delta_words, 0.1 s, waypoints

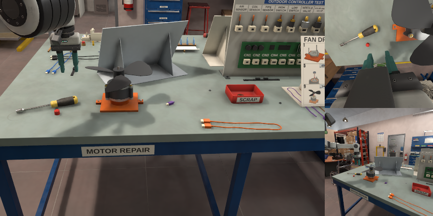R -319 417 971, 1 100 1, 98 -1 20, 36. Base. Camera 1479, 2 51 86, 100 -4 0

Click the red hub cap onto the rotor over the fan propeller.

R left 36 down 39 near 16 cw 1 B500500500
